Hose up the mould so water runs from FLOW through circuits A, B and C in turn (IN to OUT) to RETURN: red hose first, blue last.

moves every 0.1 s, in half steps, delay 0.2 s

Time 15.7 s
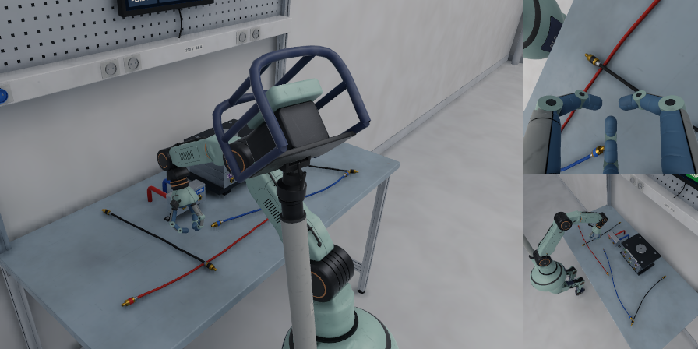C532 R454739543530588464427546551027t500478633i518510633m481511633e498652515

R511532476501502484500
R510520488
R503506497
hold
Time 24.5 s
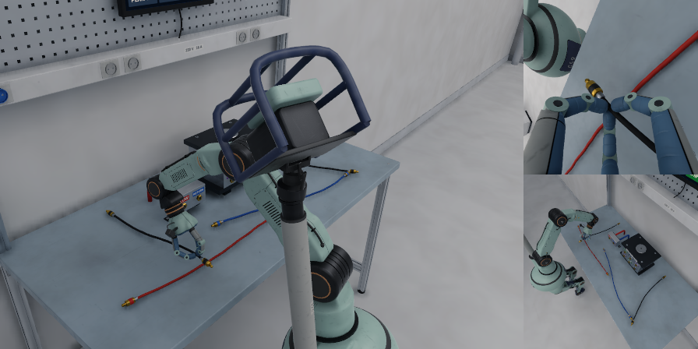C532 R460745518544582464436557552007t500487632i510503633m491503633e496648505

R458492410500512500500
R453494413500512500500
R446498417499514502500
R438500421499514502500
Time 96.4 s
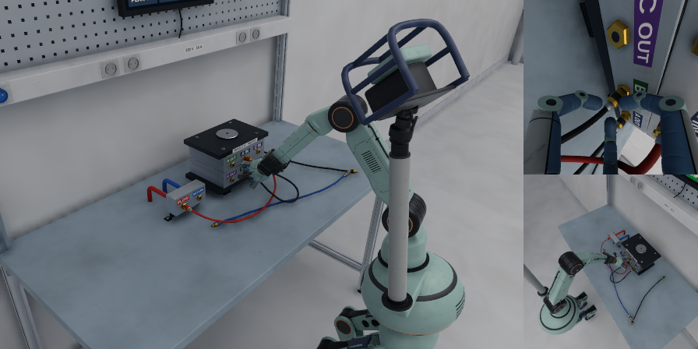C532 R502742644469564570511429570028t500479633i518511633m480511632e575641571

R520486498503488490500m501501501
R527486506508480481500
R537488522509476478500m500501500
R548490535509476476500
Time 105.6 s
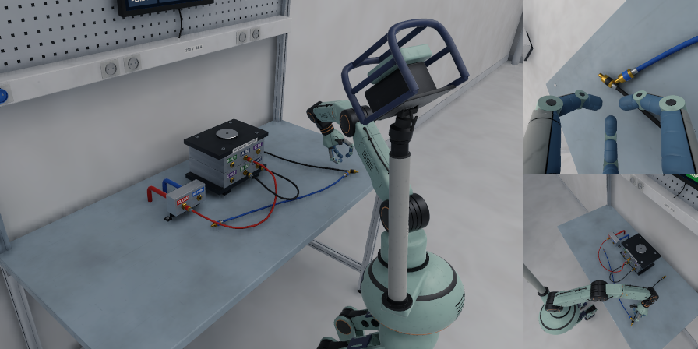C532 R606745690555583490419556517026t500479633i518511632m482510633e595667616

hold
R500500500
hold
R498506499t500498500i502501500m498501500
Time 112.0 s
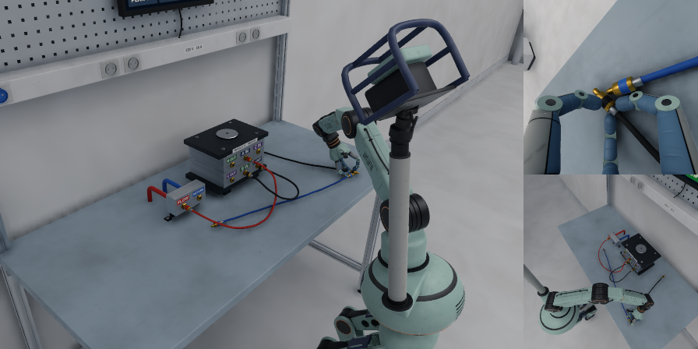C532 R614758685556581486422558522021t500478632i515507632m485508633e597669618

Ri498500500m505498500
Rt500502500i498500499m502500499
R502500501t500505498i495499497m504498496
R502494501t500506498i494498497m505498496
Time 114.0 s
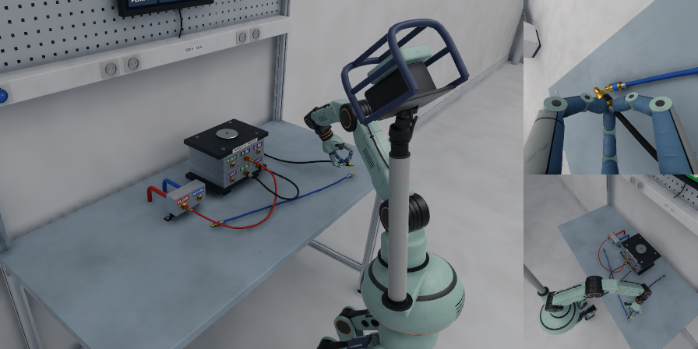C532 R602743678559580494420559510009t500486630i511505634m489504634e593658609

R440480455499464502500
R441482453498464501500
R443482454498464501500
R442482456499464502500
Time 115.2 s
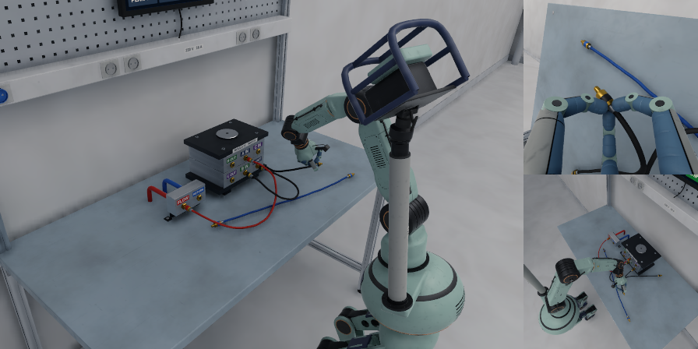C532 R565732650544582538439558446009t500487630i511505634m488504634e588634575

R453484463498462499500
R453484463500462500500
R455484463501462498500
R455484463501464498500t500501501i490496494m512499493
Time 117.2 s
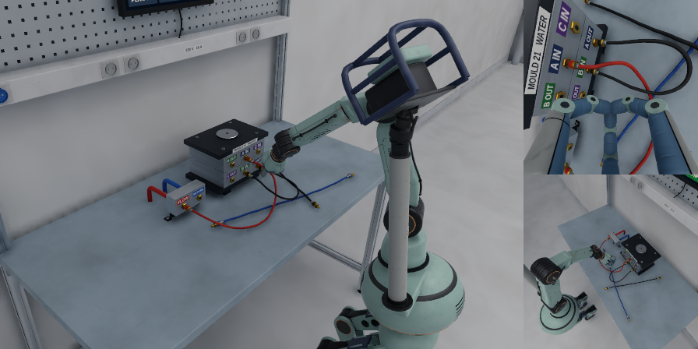C532 R515721617475577559544563436000t500493633i506504634m493504635e599625555

R502500501m506497496
R517504505495510494500t500500499i498499497m503499496
R538508513487522488500t500493500i505503499m495503498
R547508518481528486500t500488500i511506499m490507498
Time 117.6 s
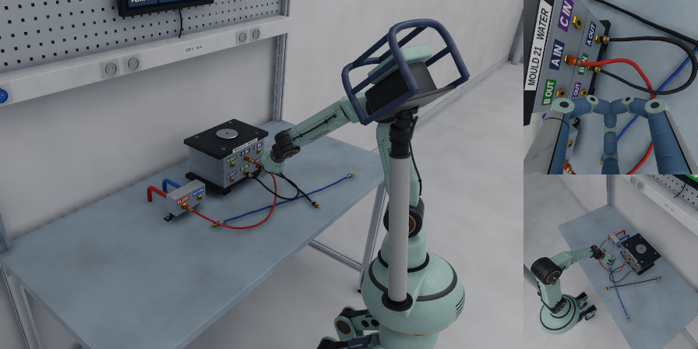C532 R515722618475577558544563436000t500492633i506504634m494503635e598625556

R545508516479528485500t500489501i511506500m489507500
R542510513479528487500t500493500m492505500
R540510514479528487500
R537510515477526487500i502501500
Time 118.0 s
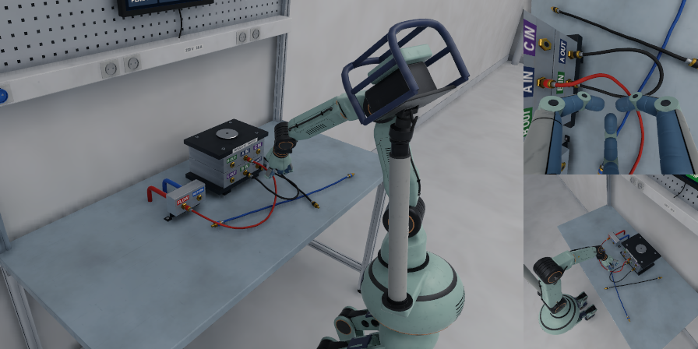C532 R525724621494586550535549420021t500481633i515509633m484509633e597626557

R537510515476526489500
R536512513476528491500
R536512513476528491500
R535514515476526491500
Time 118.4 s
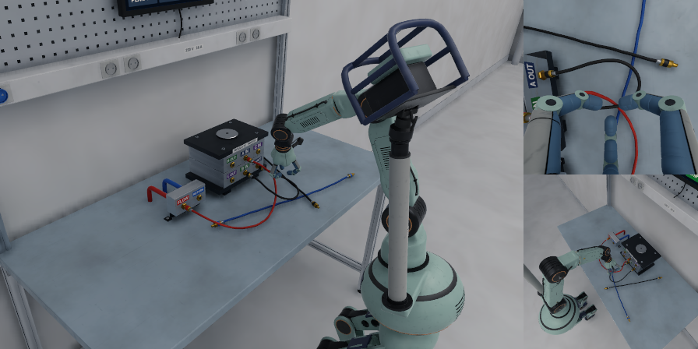C532 R534726623510594534521531407026t500479632i518510633m482510632e594628561

R537514515476526489500
R539516516476528489500
R539516516477528487500
R539518516477526487500
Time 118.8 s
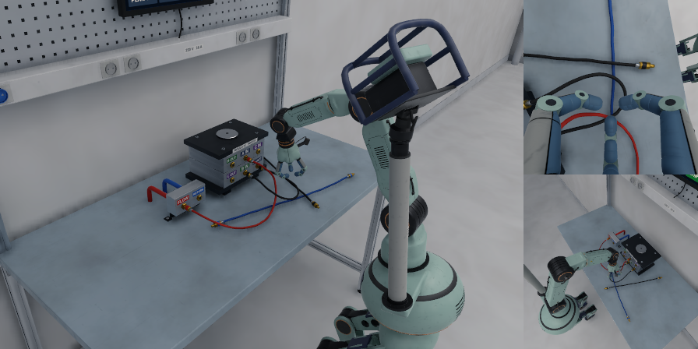C532 R542729626522597513503513401026t500479632i518510633m482510632e590631567

R536520513478526489500
R536522511478528491500
R536522511476528491500
R533524508478528491500
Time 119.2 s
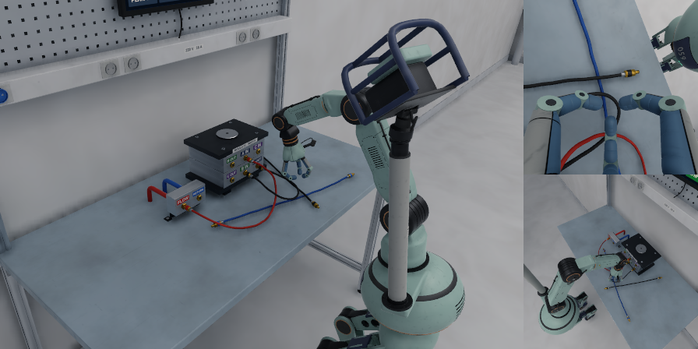C532 R551734628530595491483496402026t500479632i518510633m482510632e586636576

R530526505478528491500
R530530498478528491500
R529534494478528491500
R524536489480522492500
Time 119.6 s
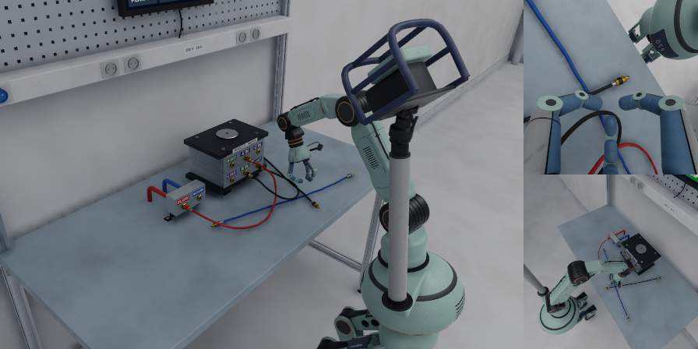C532 R558739629532589468462481409026t500479632i518510633m482510632e584642586

R517536484485518493500
R510526488490512497500
R504510495
hold
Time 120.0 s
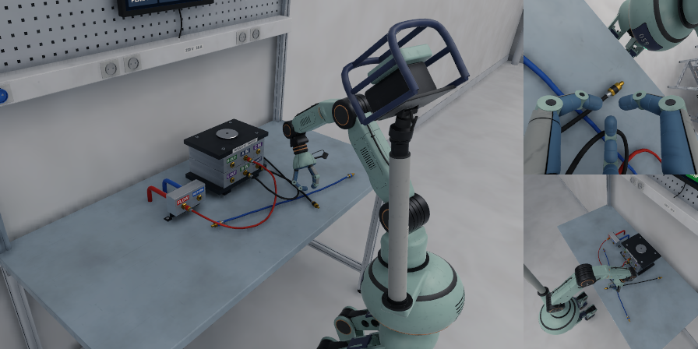C532 R562746626530582451447472420026t500479632i518510633m482510632e583648593

hold
R503518489501500498500
R506538479
R506542475502502499500
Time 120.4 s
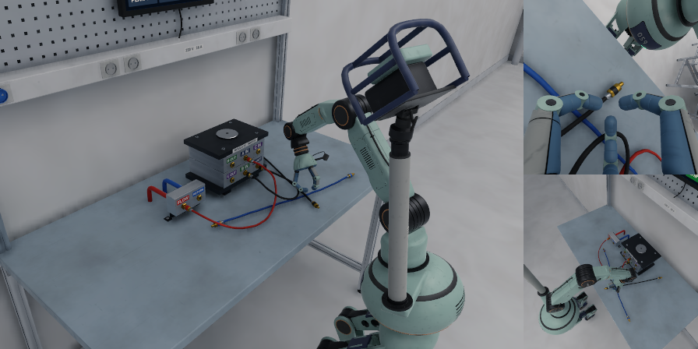C532 R562747625529582451446471421026t500479632i518510633m482510632e583649594

R507536477
R507528483500504500500
R506522487498504501500t500506500i495498500m504498500
R504514493
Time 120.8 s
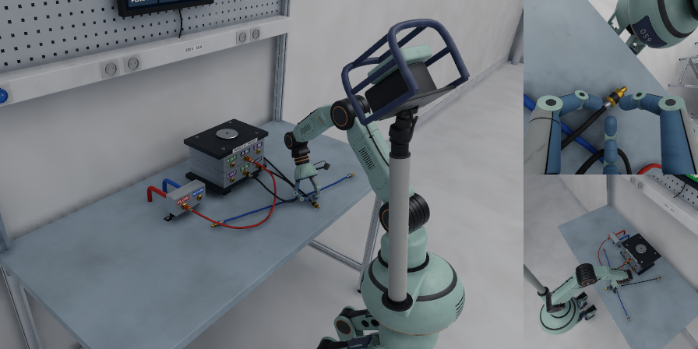C532 R564755620529582451445472421026t500479632i518510633m482510632e582650594

R503506497499502502500i495497500m504498500
R500506500t500504500i500499500m504497500
R500508500t500503500i501500500m504497500
Rt500504500i500501500m504497500
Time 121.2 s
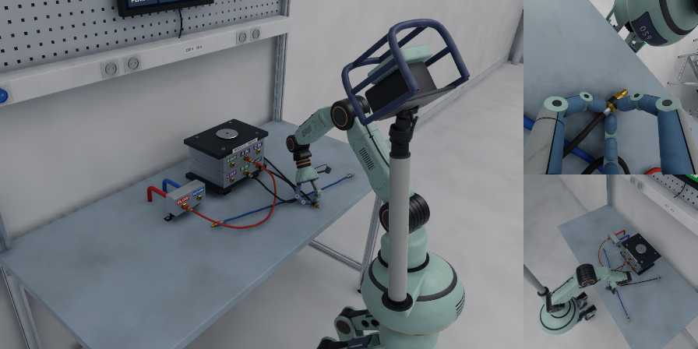C532 R565758619527582449444471423017t500485632i516508632m486508633e582650595

Rt500499500m501500499
Rt500502498i495498498m503498497
Rt500503498i494497498m505497497
R500500500
R500494500
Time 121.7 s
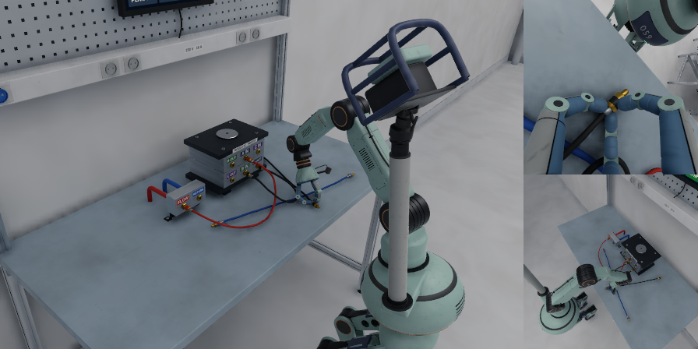C532 R565758619527582449444471423015t500486632i517509631m488507632e582650595

R500482500m504497497
R500468500t500503498i497499499m504496497
R500452500t500504498
R498444499i498499500
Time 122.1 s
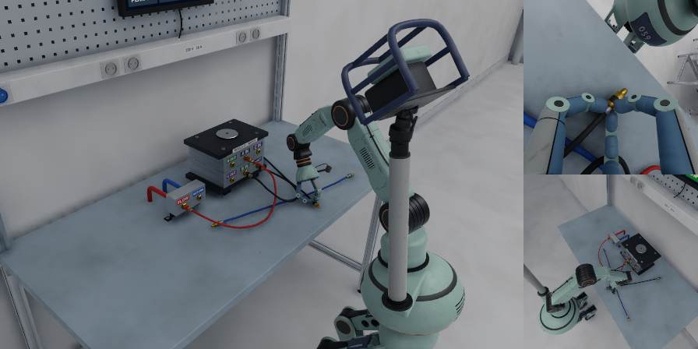C532 R565756619527582449444471423011t500487632i512507630m489507633e583649594

R500462500
R500486500t500504497i497499499m506496496
Rt500505497i497498498m506495495
Ri496498498m507495495
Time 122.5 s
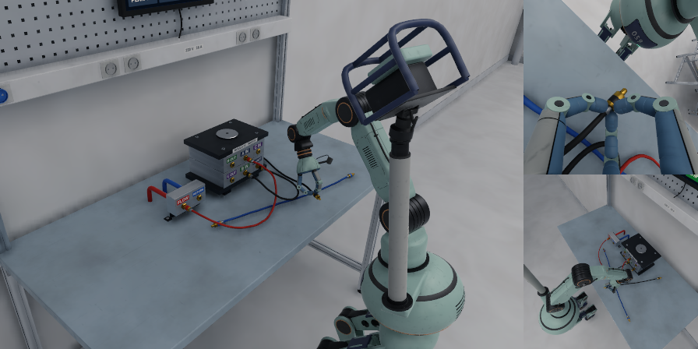C532 R565747619527582450444471423010t500487633i512507630m489507633e585645591

Rm507495494
R496496499t500506496i497498499m508494494
R480476490500502500500
R461456478499504502500
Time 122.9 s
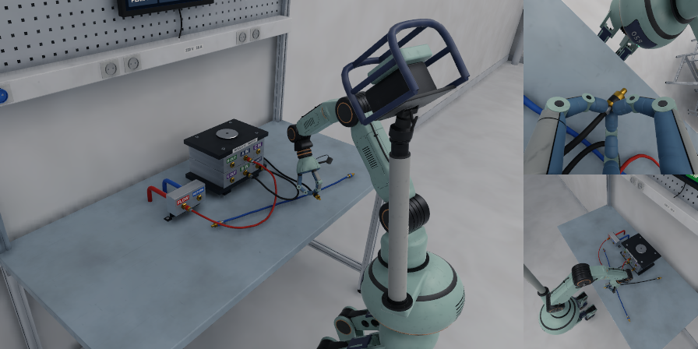C532 R565747619527582449444471423009t500487633i510506629m489507633e585645591

R447440469499506502500
R445438469499510498500
R456448479499522496500
R474468490499532496500
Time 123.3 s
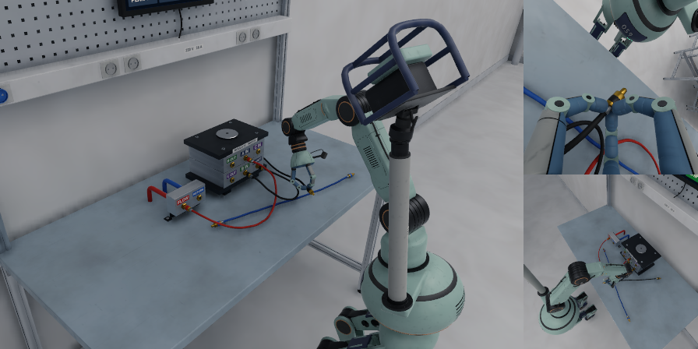C532 R555736614525582448441471425008t500487633i510505629m490507633e585643586

R484476499499538496500
R485478502499538496500
R483482501499538496500
R483484501499538496500
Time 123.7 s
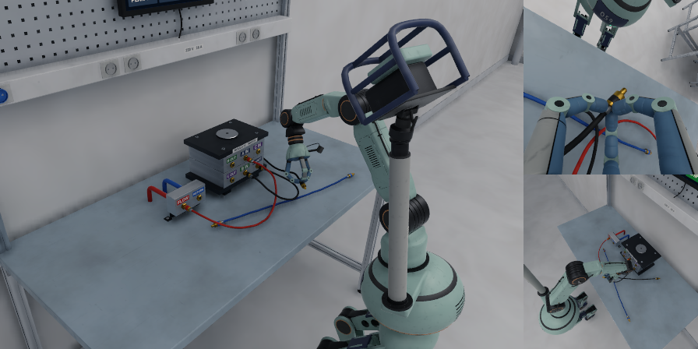C532 R549729612515581443424473441008t500487633i510505629m490507633e586641584

R484486504499536496500
R482486505499538498500
R481488507499538498500
R483490507499536498500
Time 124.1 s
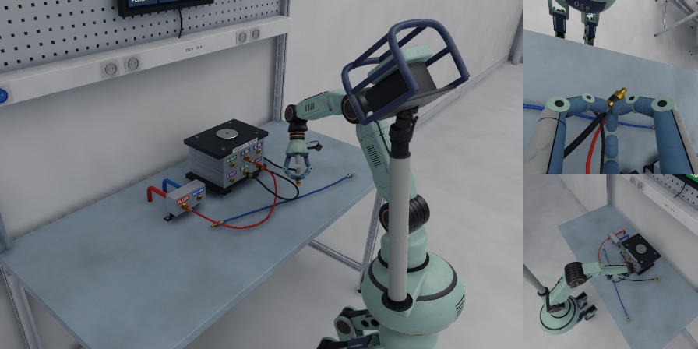C532 R545726612501580441410476465008t500487633i510505629m490507633e588639584

R483492509499538498500
R481492509497538497500
R482494511497536497500
R482496511497538497500
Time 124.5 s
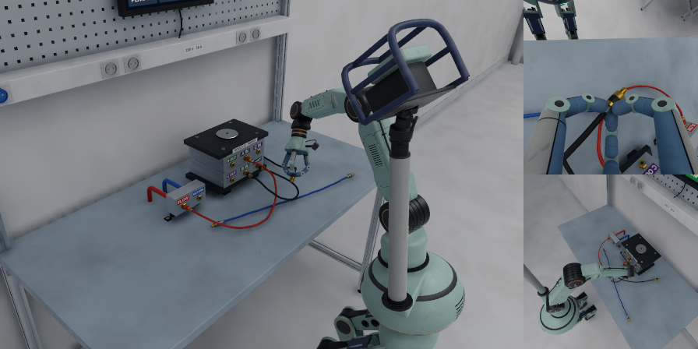C532 R541724614486580441403477492008t500487633i510505629m490507633e591638583

R483498509499538498500
R483498509499536498500
R483498509497536497500
R481498509496538499500
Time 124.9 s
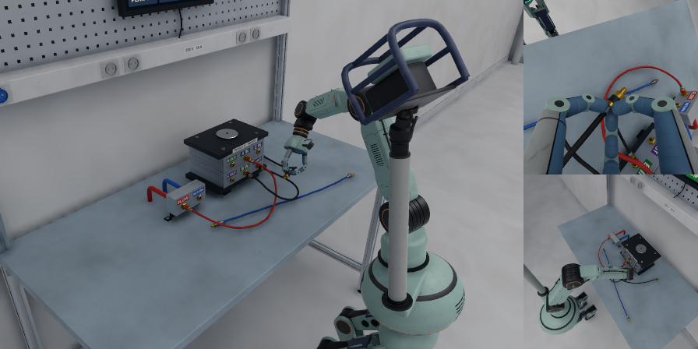C532 R536723616472579445404480519008t500487633i510505629m490508633e593636583

R481496509496538499500
R481496507496538499500
R479498506498538499500t500506497i498499500m507494495
R477498506498538499500t500505497i499500501m505495495
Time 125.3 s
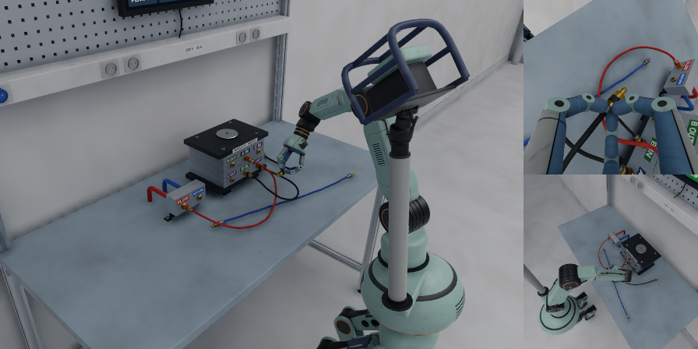C532 R532722618459578453413482546008t500487633i510505629m490508633e595634580

R475498505496538499500m506495495
R475498505496536499500
R475498505496538499500m505494495
R476498503498538499500m504493495
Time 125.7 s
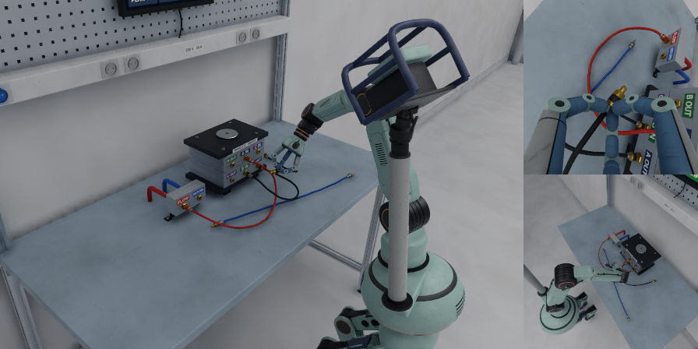C532 R526722620447577464430484569008t500487633i510505629m490509634e596632577

R474498503498538499500m504492495
R470500502498538499500
R470500503498538499500t500505497m504493495
R468500501498538499500t500506497i499499500m505493495
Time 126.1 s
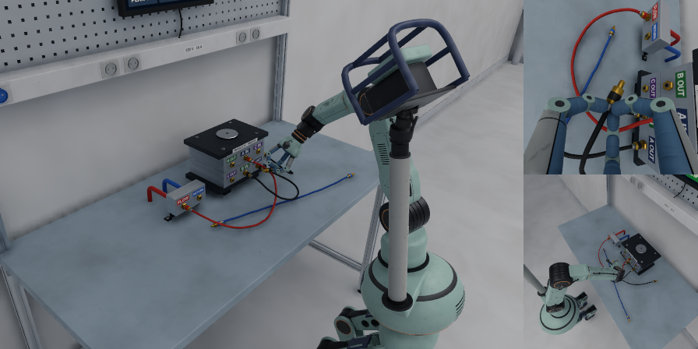C532 R520722621440577478452486587007t500487633i508505629m492509633e598630572

R469502499498538499500
R467502498500536500500
R466506496499538502500t500506497i499499500m505492495
R464506495498538501500t500507496i498499500m506491494
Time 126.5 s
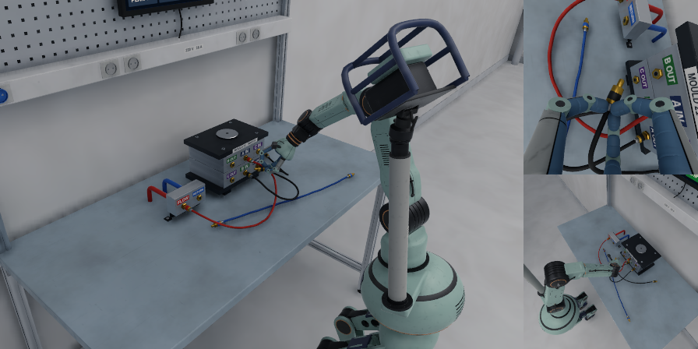C532 R513722622436577495478488597006t500488633i508504629m493510633e598628567

R464506495498538501500
R465506498499536504500
R465506500498536506500t500508495i499500500m505490494
R462506501498534508500t500506497i501501502m503491496
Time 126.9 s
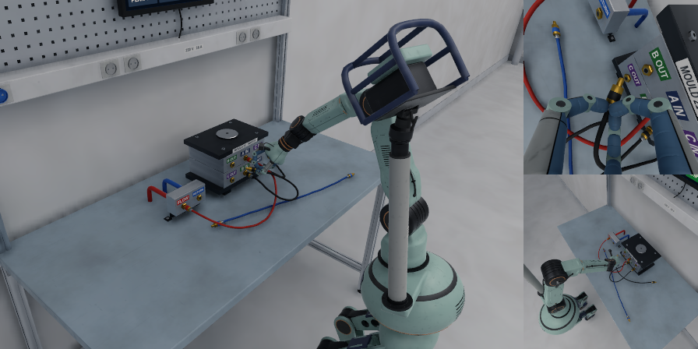C532 R505723622436576512506490599004t500488633i506503628m494510633e597627564

R461506505498526506500t500506496i500501501
R466504509499514504500t500507496m504490495
R479502508501506504500m503491495
hold
